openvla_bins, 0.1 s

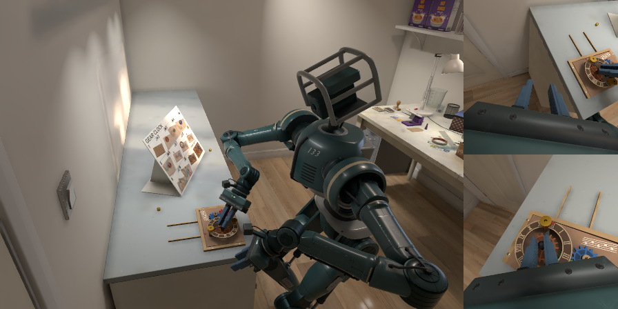R -34 257 1151, -49 87 -11, -74 -35 58, 13. L 18 317 914, -65 53 54, 31 -46 83, 32. Base. Camera 836, 2 -87 -49

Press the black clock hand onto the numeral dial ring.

128 130 129 128 128 128 1 128 128 128 128 128 128 74 128 128 128
